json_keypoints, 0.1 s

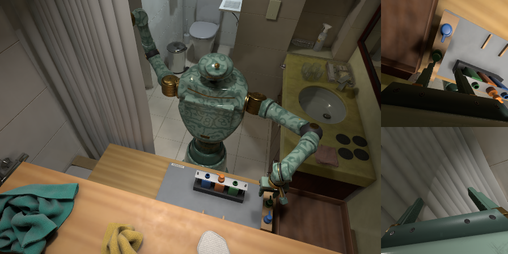R 108 -548 674, 87 -47 14, -40 -85 -35, 110. L 504 373 207, -1 -1 -100, 17 -99 1, 52. Base. Camera 1043 144 1213, -62 -17 -76, -28 96 2
{"right": {"points": [4.1, -491.2, 656.7, 134.5, -493.2, 696.8, 82.0, -603.1, 651.4]}, "left": {"points": [505.1, 374.1, 326.6, 510.2, 337.8, 206.8, 498.3, 408.9, 206.4]}, "base": [0.0, 0.0, 0.000]}

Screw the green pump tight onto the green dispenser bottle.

{"right": {"points": [4.0, -491.1, 656.7, 134.4, -493.2, 696.8, 81.8, -603.1, 651.4]}, "left": {"points": [508.8, 395.9, 313.7, 522.1, 361.5, 193.9, 495.6, 428.5, 193.4]}}
